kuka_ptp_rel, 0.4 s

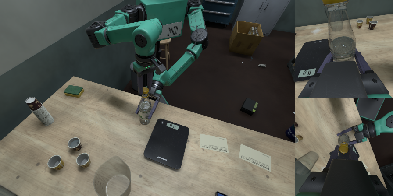R joints 88 57 -69 97 91 -109 -150, 491 -286 234, -1 0 -100, -18 98 0, 31. L joints 73 -12 -122 61 -11 -26 113, 504 -298 79, 59 -69 -42, -76 -65 0, 57. Torso joints 795. Camera 909 -462 681, -61 27 -74, 40 92 1

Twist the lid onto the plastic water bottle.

R: PTP_REL {A1 -0.60, A2 -0.26, A3 -0.27, A4 -0.35, A5 -0.56, A6 0.71, A7 -0.24}
R: GRIP(26.8)
L: PTP_REL {A1 -0.10, A2 -0.03, A3 0.01, A4 -0.14, A5 -0.10, A6 0.06, A7 0.03}
L: GRIP(53.0)
